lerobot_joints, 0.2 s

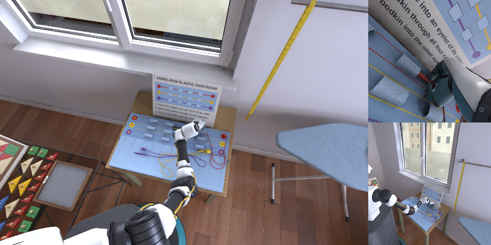R joints 20 29 60 0 -53 28, 481 -569 -2, -12 -18 -98, 82 -57 0, 0, tips 17 35 106, 18 57 108, 7 43 74, -10 40 66, -21 39 59. Torso joints 359. Base. Camera -10 -294 1118, 45 -17 -88, -36 -93 -1
{"j1.pos": 19.8, "j2.pos": 29.3, "j3.pos": 60.4, "j4.pos": -0.5, "j5.pos": -52.6, "j6.pos": 27.8, "grip.pos": 0, "thumb_x.pos": 17.3, "thumb_y.pos": 34.7, "thumb_z.pos": 106.3, "index_x.pos": 18.5, "index_y.pos": 56.5, "index_z.pos": 107.9, "middle_x.pos": 6.7, "middle_y.pos": 43.5, "middle_z.pos": 74.4, "ring_x.pos": -9.7, "ring_y.pos": 39.9, "ring_z.pos": 65.6, "little_x.pos": -21.3, "little_y.pos": 39.1, "little_z.pos": 59.3, "t1.pos": 359.2, "forward.pos": 0.0, "left.pos": 0.0, "turn_left.pos": 0.0}

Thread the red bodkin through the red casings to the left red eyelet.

{"j1.pos": 20.8, "j2.pos": 27.4, "j3.pos": 60.3, "j4.pos": -1.9, "j5.pos": -53.2, "j6.pos": 28.4, "grip.pos": 0, "thumb_x.pos": 18.3, "thumb_y.pos": 38.4, "thumb_z.pos": 103.7, "index_x.pos": 18.9, "index_y.pos": 52.9, "index_z.pos": 105.5, "middle_x.pos": 6.7, "middle_y.pos": 43.5, "middle_z.pos": 71.9, "ring_x.pos": -9.7, "ring_y.pos": 39.9, "ring_z.pos": 63.7, "little_x.pos": -21.3, "little_y.pos": 39.1, "little_z.pos": 57.3, "t1.pos": 359.2, "forward.pos": 0.0, "left.pos": 0.0, "turn_left.pos": 0.0}
